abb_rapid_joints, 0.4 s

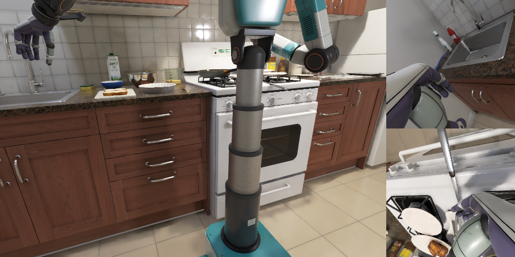R joints -15 20 -7 137 -28 -90 -119, 364 -362 1080, 65 -76 0, 6 5 -100, 93, tips 15 -10 122, 22 103 119, 4 105 123, -12 105 119, -28 101 99. L joints 81 135 -112 111 28 -22 72, 152 700 1097, 16 18 -97, -65 -72 -24, 50, tips 15 -15 122, 21 -80 123, 4 -80 123, -12 -81 119, -28 -82 106. Torso joints 592. Camera -665 468 1075, 89 -31 -32, -34 -94 -3
T_ROB_R: MoveAbsJ [-15.1,20.2,-6.8,136.6,-28.0,-89.7,-118.7], vmax, fine, tool0;
T_ROB_R: g_MoveTo 93.1;
T_ROB_R: Set_thumb [15.0,-9.8,122.1];
T_ROB_R: Set_index [21.5,103.2,119.1];
T_ROB_R: Set_middle [3.9,104.8,122.8];
T_ROB_R: Set_ring [-12.4,105.3,119.3];
T_ROB_R: Set_little [-28.4,101.3,98.5];
T_ROB_L: MoveAbsJ [81.0,134.7,-112.1,111.1,27.8,-22.3,71.8], vmax, fine, tool0;
T_ROB_L: g_MoveTo 49.6;
T_ROB_L: Set_thumb [14.9,-15.1,121.5];
T_ROB_L: Set_index [21.3,-79.8,122.7];
T_ROB_L: Set_middle [4.4,-79.5,123.0];
T_ROB_L: Set_ring [-12.3,-80.6,119.3];
T_ROB_L: Set_little [-27.9,-82.2,106.3];
Set_torso [591.7];

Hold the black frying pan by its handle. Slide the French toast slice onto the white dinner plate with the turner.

T_ROB_R: MoveAbsJ [-15.2,18.1,-8.1,136.1,-31.8,-91.8,-117.0], vmax, fine, tool0;
T_ROB_R: g_MoveTo 73.7;
T_ROB_R: Set_thumb [15.0,4.9,122.2];
T_ROB_R: Set_index [21.0,92.9,122.1];
T_ROB_R: Set_middle [3.9,90.0,122.9];
T_ROB_R: Set_ring [-12.4,90.7,119.5];
T_ROB_R: Set_little [-27.4,90.6,104.1];
T_ROB_L: MoveAbsJ [78.1,132.1,-108.5,118.0,28.0,-23.2,70.0], vmax, fine, tool0;
T_ROB_L: g_MoveTo 50.3;
T_ROB_L: Set_thumb [14.9,-15.1,121.3];
T_ROB_L: Set_index [21.4,-80.2,122.7];
T_ROB_L: Set_middle [4.4,-79.3,122.9];
T_ROB_L: Set_ring [-12.4,-81.3,119.3];
T_ROB_L: Set_little [-28.2,-81.5,106.4];
